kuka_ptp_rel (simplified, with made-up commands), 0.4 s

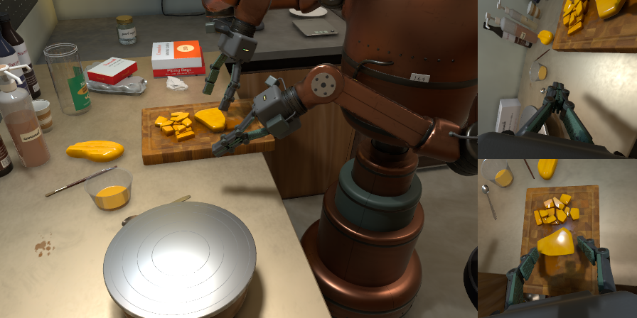R joints 21 78 -2 128 -114 101 68, 454 -400 1013, 37 -20 -90, -48 -88 0, 94. L joints 61 11 -52 95 36 -61 122, 647 -245 1014, 45 -67 -60, -42 43 -80, 0. Torso joints 403. Camera 1231 194 1526, -67 -45 -60, -56 83 0

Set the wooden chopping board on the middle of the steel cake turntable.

R: PTP_REL {A1 -25.23, A2 -1.31, A3 25.28, A4 1.75, A5 2.98, A6 -10.15, A7 -23.27}
R: GRIP(44.3)
L: PTP_REL {A1 -0.14, A2 -0.01, A3 -0.07, A4 -0.12, A5 -0.05, A6 0.18, A7 -0.06}
L: GRIP(0.4)
SET_torso({t1 1.5})
